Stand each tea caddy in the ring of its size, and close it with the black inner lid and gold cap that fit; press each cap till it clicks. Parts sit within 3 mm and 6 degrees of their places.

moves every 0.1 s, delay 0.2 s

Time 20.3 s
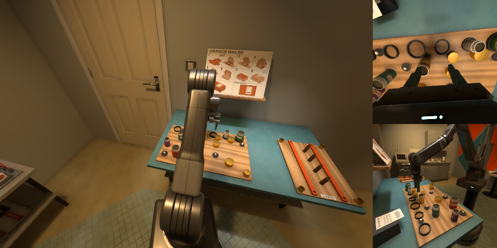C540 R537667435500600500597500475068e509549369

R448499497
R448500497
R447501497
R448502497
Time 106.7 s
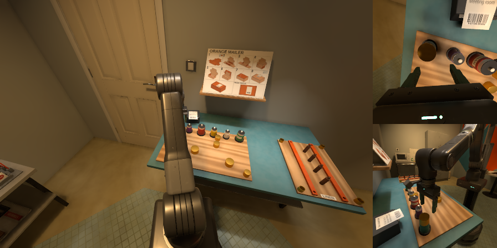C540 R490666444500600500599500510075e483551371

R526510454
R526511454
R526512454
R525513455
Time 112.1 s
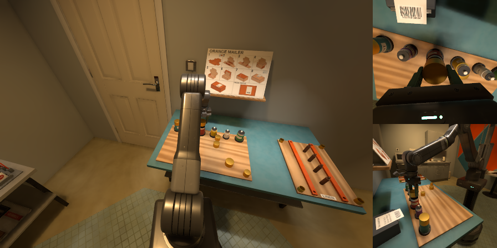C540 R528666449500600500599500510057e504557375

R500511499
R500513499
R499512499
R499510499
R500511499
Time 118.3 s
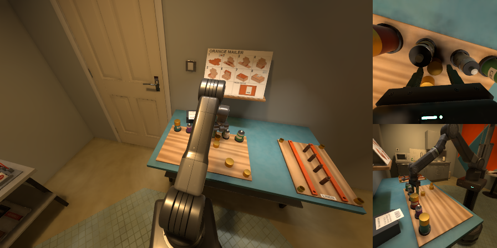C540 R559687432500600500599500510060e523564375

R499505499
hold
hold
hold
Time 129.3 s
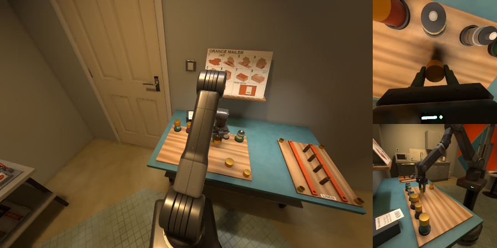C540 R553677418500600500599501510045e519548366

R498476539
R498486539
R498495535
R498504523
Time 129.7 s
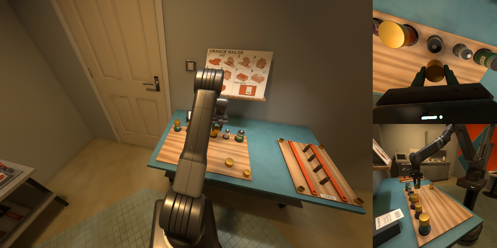C540 R553665434499600499599501510045e517552369

R499510511
R499508503
hold
hold
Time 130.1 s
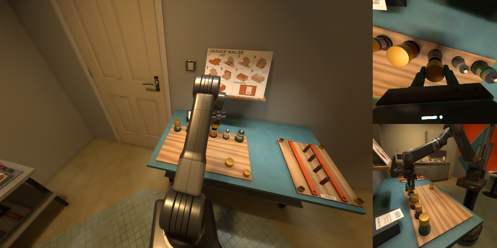C540 R553667443499600499599501510045e517558373

hold
R500505499
R500511499
R500512499
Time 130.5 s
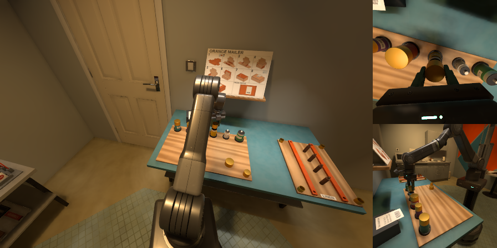C540 R552668443499600499599501510045e518558374

R499510499
R499511499
R499512499
R499512499
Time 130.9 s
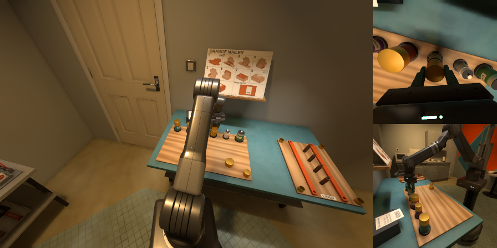C540 R552674443499600499599501510045e518561376

R499511499501500499500
R499509499
hold
R500505499
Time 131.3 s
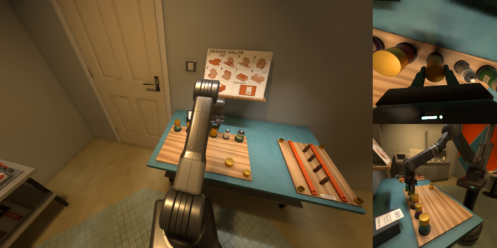C540 R553676443500600500599500510045e518563377

R499502499
R499501499
hold
hold
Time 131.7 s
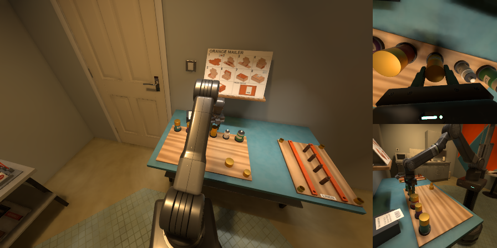C540 R552676443500600500599500510045e518563376

R500501499500500500527
hold
hold
hold
hold
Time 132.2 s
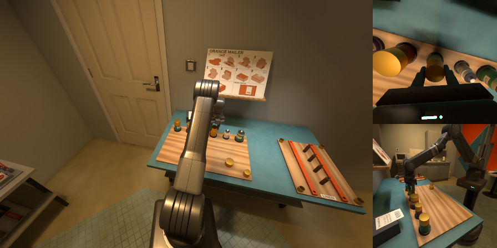C540 R553676443500600499599500510048e518563376

R499500499
hold
hold
R500495498
R500489497
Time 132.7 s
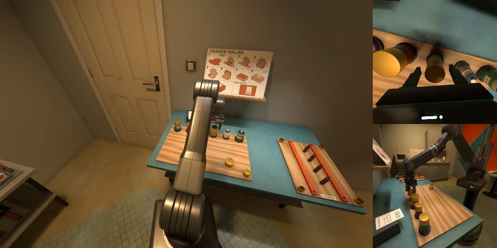C540 R552677443500600500599500510072e518563376

R502486487
R505489473
R509494460
R511497453
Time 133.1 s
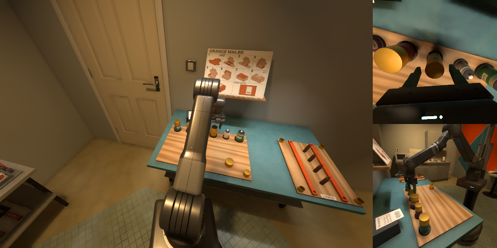C540 R553673439500600500599500510072e519557372

R511500450
R511501449
R511502449
R511503449
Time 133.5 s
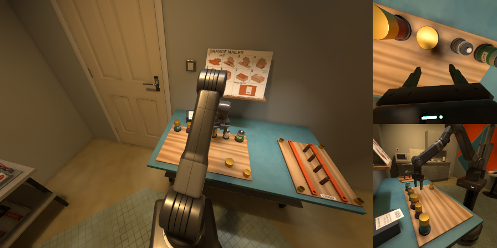C540 R558672419500600500599500510072e522546363

R511505449
R510506450
R510507451
R511509452
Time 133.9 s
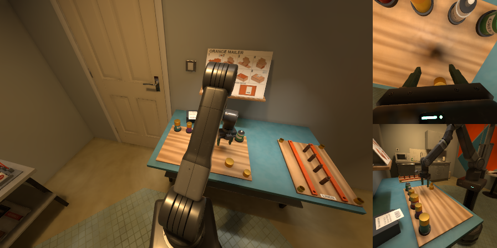C540 R563674397500600500599500510072e527540355

R509511459
R505512472
R502509485
hold
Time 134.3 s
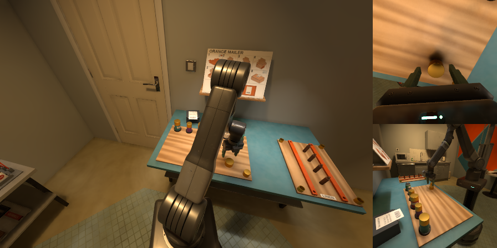C540 R567679378500600500599500510072e532539351

hold
hold
R499507499
R499516499
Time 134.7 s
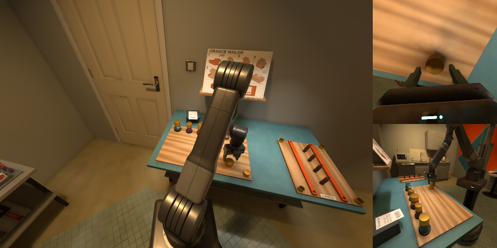C540 R567681376500600500599500510072e533539351

R499519499
R499517499
R499512499
R499508499
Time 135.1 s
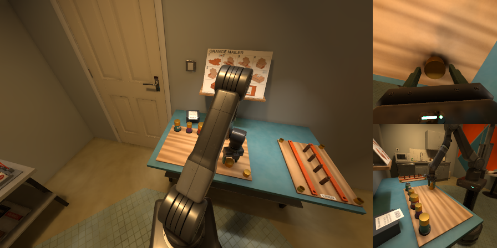C540 R567688376500600499599500510072e536545355

hold
R499501499
hold
hold
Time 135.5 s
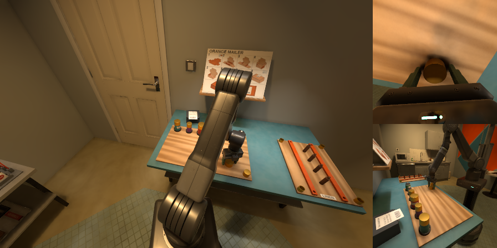C540 R567691376500600500599500510072e537547357

R499499499500500500460
R499499499500500500460
R500499499501500500460
hold
R499499499500500500460
R499499499500500500460
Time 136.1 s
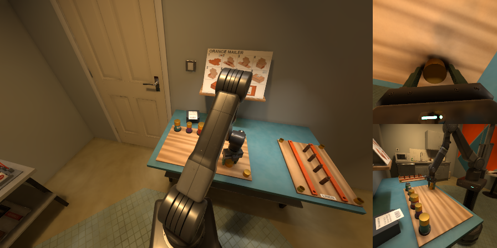C540 R567691376500600500599500510053e537547357

R499498500500500500490
R501492503500500500490
R504484508500500500490
R510479518
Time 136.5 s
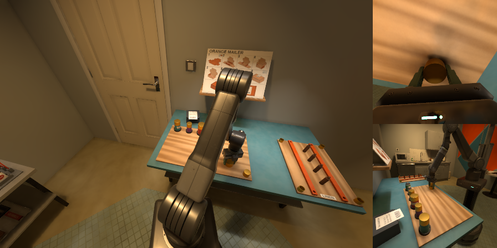C540 R568690376500600500599500510052e536546356

R517476528
R521476535
R522477538
R522478539
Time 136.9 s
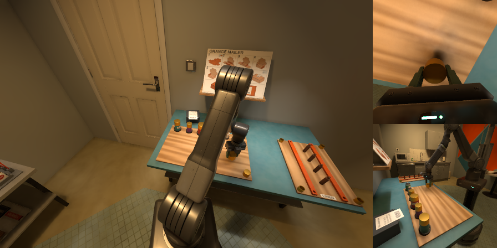C540 R575680388500600500599500510052e536544355

R523478539
R523478539
R523480539
R523481540
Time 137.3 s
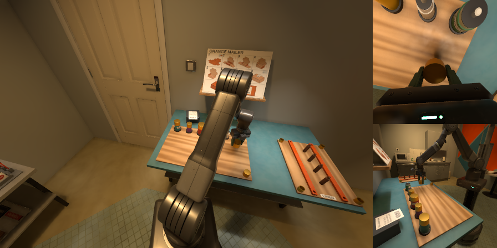C540 R585671405499600500599501510052e537548358

R523483540
R523488539
R522494536
R515502526
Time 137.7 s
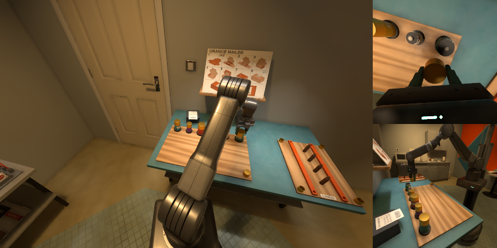C540 R596664423499600499599501510052e541559364

R508508514
R503506505
hold
hold
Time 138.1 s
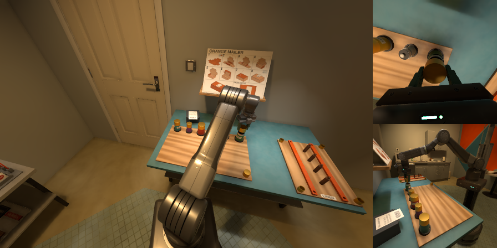C540 R600666430499600500599501510052e544568368

hold
R499506499
R499512499
R499513499
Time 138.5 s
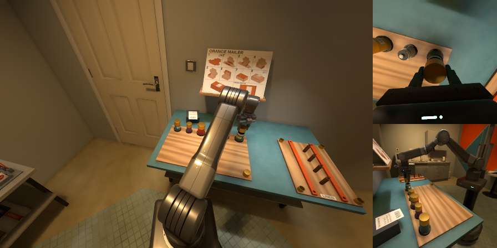C540 R601667431500600500599500510052e544569369

R499511499
R499510499
R499510499
R499512499
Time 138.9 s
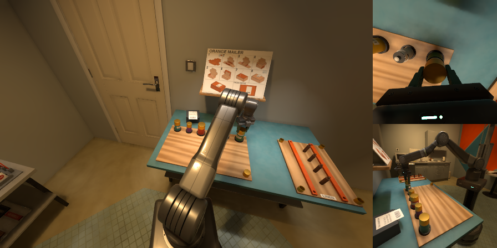C540 R601673431500600500599500510052e545572370

R499512499
R499510499
R499509499
R499506499
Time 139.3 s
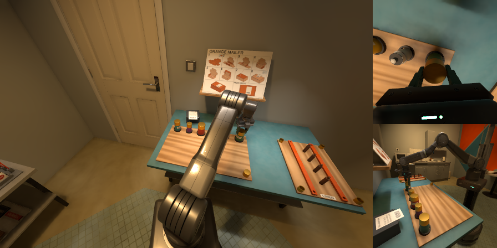C540 R601675431500600500599500510052e546574371

R498503499
R498502499
hold
hold
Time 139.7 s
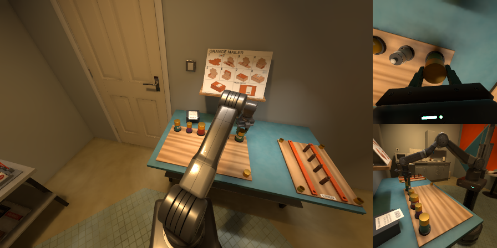C540 R601675431500600500599500510052e545573371

R499502498500500500514
hold
hold
hold
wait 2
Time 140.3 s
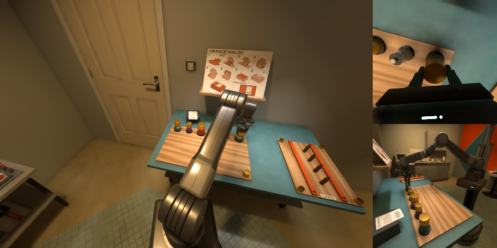C540 R601676430500600500599500510066e545573370

R499492499
R499483499
R498474495
R497468488
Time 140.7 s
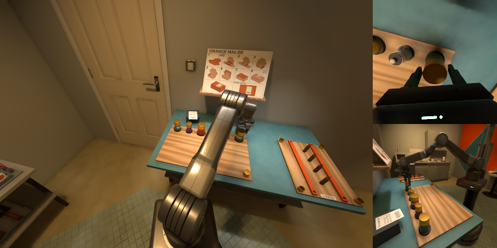C540 R601674430500600500599500510066e545571369

R496474477
R494490464
R493503454
R492507449
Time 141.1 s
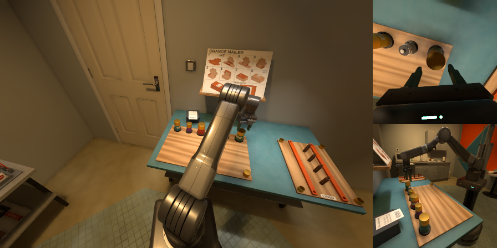C540 R599664423500600500599500510066e543559363

R491508448
R491508447
R491509447
R491509446
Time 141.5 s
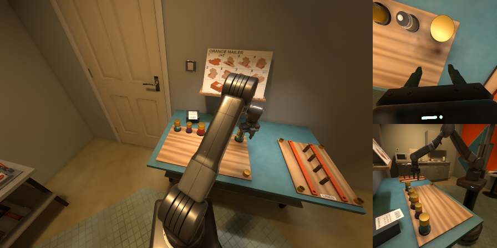C540 R596667402500600500599500510066e543547353

R491510447
R492511447
R492513448
R491515449
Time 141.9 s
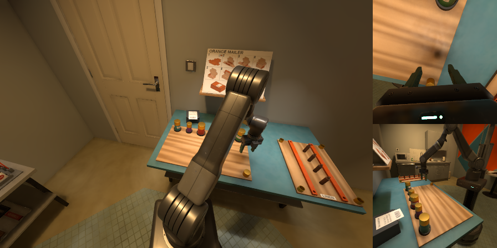C540 R592673376500600500599500510066e544541345

R493515458
R495515471
R497511484
R498505494
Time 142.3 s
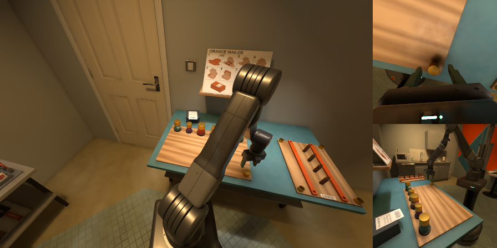C540 R589678360500600500599500510066e548540340

hold
hold
hold
R500507499
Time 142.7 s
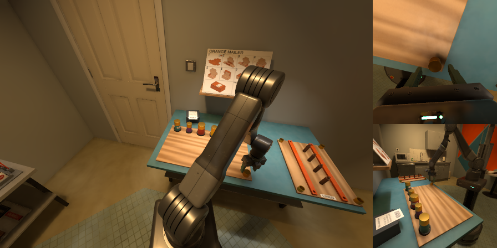C540 R589681357500600500599500510066e549540340

R500515499
R500518499
R499517500
R499513500
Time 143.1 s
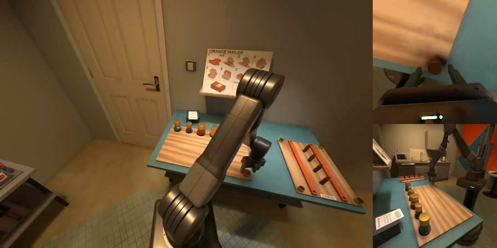C540 R589686357500600500599500510066e551544342

R499508500
R499503499
hold
hold
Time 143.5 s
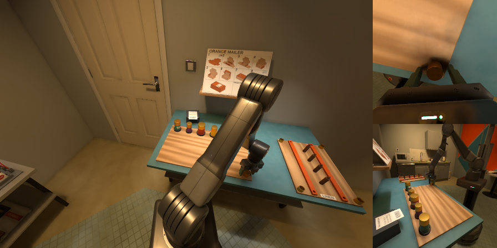C540 R589691357500600500599500510066e553547344

R500499499500500500460
R500500499500500500460
R499500500500500500460
R499499500
R499499499500500500460
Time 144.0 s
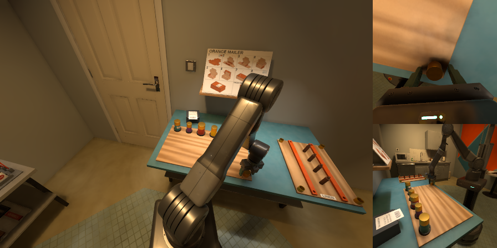C540 R589691357500600500599500510049e553547344

R499499499500500500490
R499495501500500500490
R498487505500500500490
R496482516
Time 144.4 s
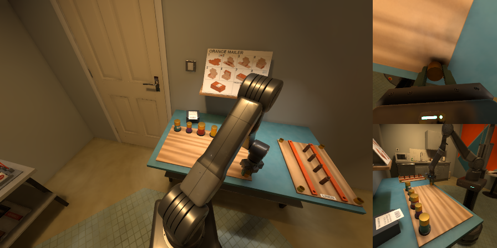C540 R589690357500600500599500510037e553547344

R494480531
R493481543
R492484548
R491485549
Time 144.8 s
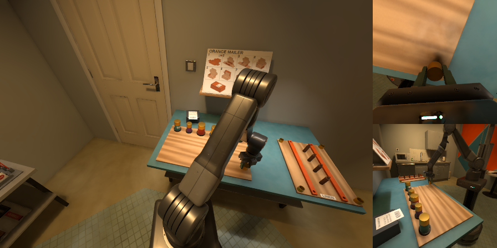C540 R587682370500600499599500510037e546543347

R491485549
R491486549
R491486549
R491485548
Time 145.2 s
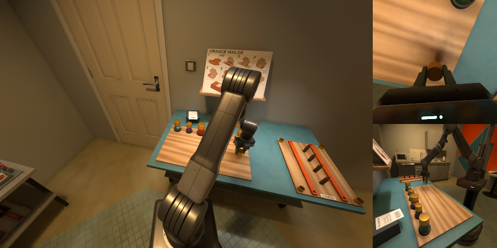C540 R583675394500600499599501510037e539545354

R491485548
R491486549
R492486549
R492487548
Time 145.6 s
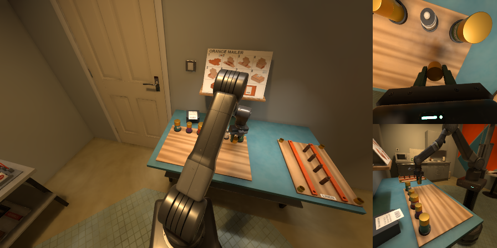C540 R580670413499600499599501510037e534550361

R491490548
R492496539
R495505525
R498507512
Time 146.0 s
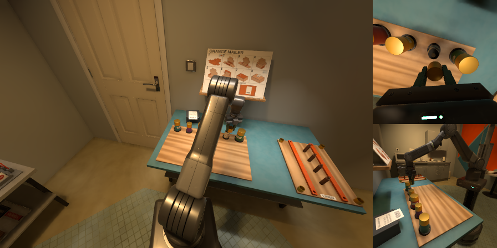C540 R577666433499600499599501510037e531559369

R499504504
hold
hold
R499505499
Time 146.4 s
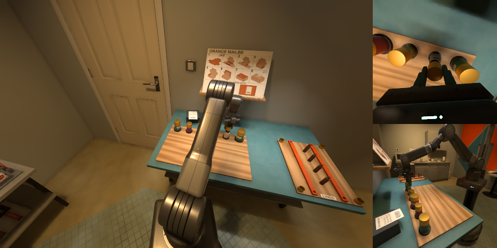C540 R577669437499600500599501510037e531562372

R499511499
R499513499
R499511499
R499511499
R499511499
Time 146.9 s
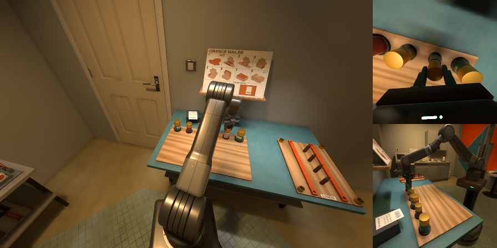C540 R577673437499600499599501510037e532565373

R499512499
R499511499
R499509499
hold
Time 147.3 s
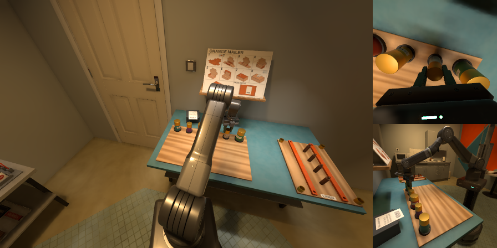C540 R577678437500600500599500510037e532568375

R499505499
R499502499
hold
R499501499
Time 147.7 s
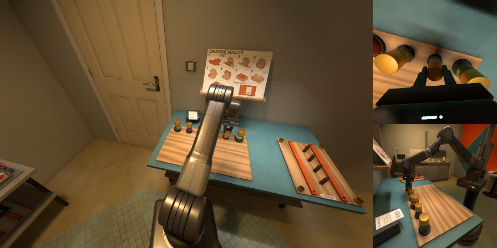C540 R577678437500600500599500510037e532568375

hold
hold
R499501499501500500526
hold
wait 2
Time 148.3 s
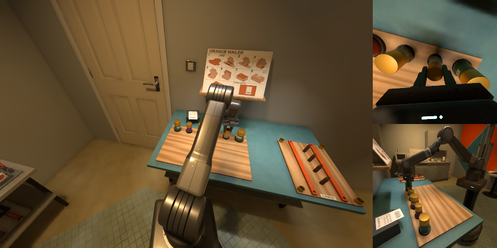C540 R577678437500600500599500510038e532567374

hold
hold
R499495499
R499488499
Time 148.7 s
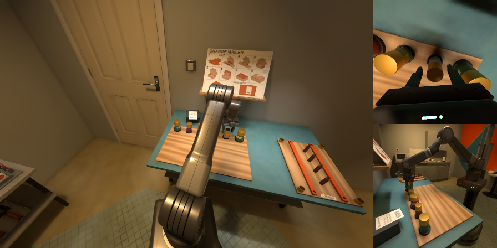C540 R577678437500600500599500510063e532567374

R499476499
R498465499
R495458498
R489456496
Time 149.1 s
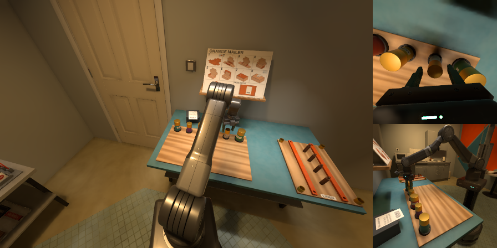C540 R577671437500600500599500510063e531562371

R482459493
R475466491
R473476491
R477486493
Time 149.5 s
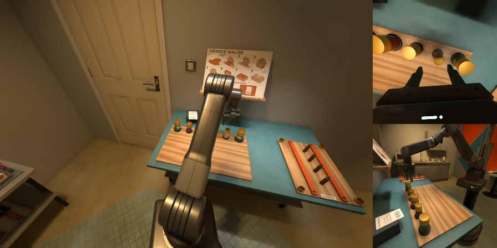C540 R571653435500600501599500510063e525550365

R485494495
R493498497
hold
hold
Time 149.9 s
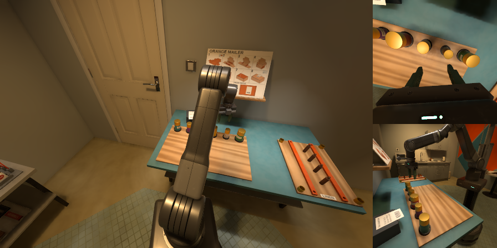C540 R563648433500600500599500510063e521545362

hold
hold
hold
hold
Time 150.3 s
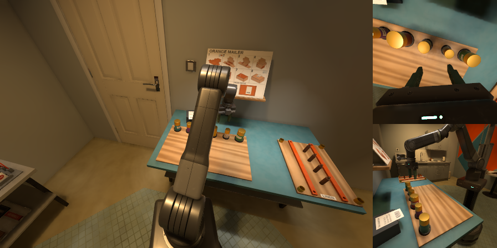C540 R563648433500600500599500510063e521545362

hold
hold
hold
hold
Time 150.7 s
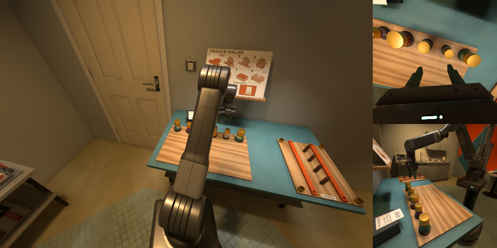C540 R563648433499600500599500510063e521545362

done
